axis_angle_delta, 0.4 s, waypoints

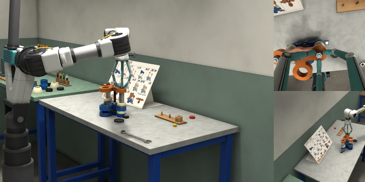R 605 -81 186, 0 1 -100, -59 -81 0, 25, tips 0 -19 199, 16 10 199, -17 9 200. Base. Camera -711 -2015 644, 58 79 -21, 81 -59 1

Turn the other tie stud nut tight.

position: 0.0 0.1 0.0; rotation: 0.15 0.04 -0.99 0.4; gripper: 1.4; thumb: 0.0 0.7 0.0; index: -0.6 -0.4 0.0; middle: 0.6 -0.2 -0.1
base: 0.0 0.0 0.0
